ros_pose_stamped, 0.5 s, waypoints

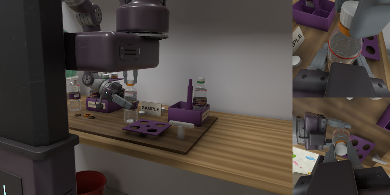R 369 34 193, 0 0 -100, 54 -84 0, 29. L 370 26 92, 10 -90 -42, -99 -11 0, 60. Base. Camera -447 -482 315, 86 47 -20, 48 -88 0
right_pose: {position: {x: 0.3692, y: 0.0343, z: 0.1925}, orientation: {x: -0.959, y: -0.283, z: 0.002, w: 0.001}}
right_gripper: {position: 0.0292}
left_pose: {position: {x: 0.3701, y: 0.0260, z: 0.0917}, orientation: {x: 0.630, y: -0.561, z: 0.399, w: 0.359}}
left_gripper: {position: 0.0599}
base: {forward: 0.0000, left: 0.0000, turn_left: 0.000}

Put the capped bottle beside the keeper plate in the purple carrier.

right_pose: {position: {x: 0.3698, y: 0.0344, z: 0.1922}, orientation: {x: -0.962, y: -0.274, z: 0.001, w: 0.001}}
right_gripper: {position: 0.0205}
left_pose: {position: {x: 0.3703, y: 0.0257, z: 0.0914}, orientation: {x: 0.634, y: -0.557, z: 0.402, w: 0.355}}
left_gripper: {position: 0.0566}
base: {forward: 0.0000, left: -0.0002, turn_left: 0.000}
